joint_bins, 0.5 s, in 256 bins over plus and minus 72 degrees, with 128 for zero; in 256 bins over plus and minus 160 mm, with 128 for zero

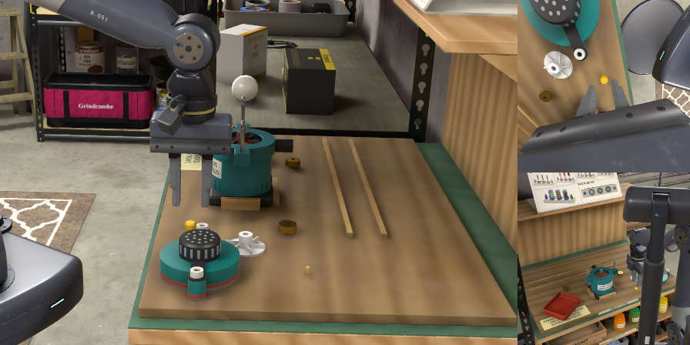R joints -29 13 98 0 69 -94, 371 173 68, 0 0 -100, -84 -55 0, 30. Torso joints 405. Camera 1040 -715 525, -50 79 -35, 84 54 3

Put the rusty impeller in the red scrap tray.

124 121 103 128 160 132 69 128
